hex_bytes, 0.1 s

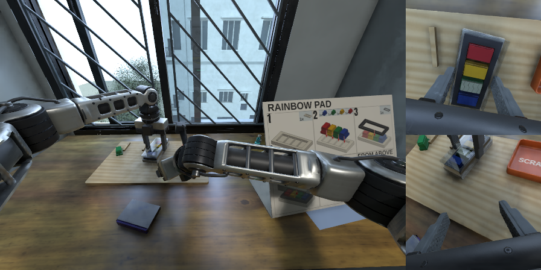R -94 317 345, -43 69 58, 80 0 60, 80. L -190 338 488, 0 100 0, 99 0 -14, 59. Base. Camera 378, 0 50 87, 100 0 0

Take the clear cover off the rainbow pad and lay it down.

80080080080080080045D7FF7FF7BF8008008008CF800800800
